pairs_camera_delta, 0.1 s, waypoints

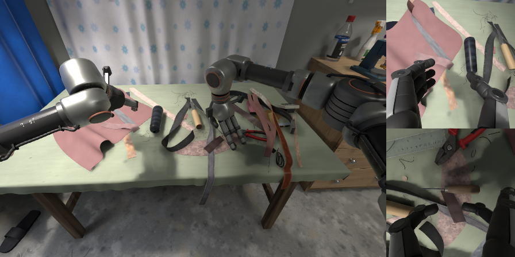R 109 11 697, 12 74 66, 51 52 -68, 42, tips 0 -31 129, 23 98 133, 0 29 130, -23 98 133. L -252 -72 641, 0 17 99, 100 -1 0, 63, tips 0 42 145, 23 -39 147, 0 -39 147, -23 -39 147. Base. Head -12 38. Camera 488, 0 -79 -62

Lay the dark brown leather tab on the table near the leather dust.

R: position x=+0 y=+1 z=+1 rotation rx=+0.4 ry=-0.2 rz=-0.4 thumb thumb_x=+0 thumb_y=+0 thumb_z=+0 index index_x=+0 index_y=+3 index_z=-3 middle middle_x=+0 middle_y=+1 middle_z=+0 ring ring_x=+0 ring_y=+3 ring_z=-3 | L: position x=+1 y=-1 z=+0 rotation rx=+0.1 ry=-0.1 rz=+0.2 grip=+1 thumb thumb_x=+0 thumb_y=+0 thumb_z=-1 index index_x=+0 index_y=+0 index_z=+0 middle middle_x=+0 middle_y=+0 middle_z=+0 ring ring_x=+0 ring_y=+0 ring_z=+0 | base forward=+0 left=+0 turn_left=+0.0
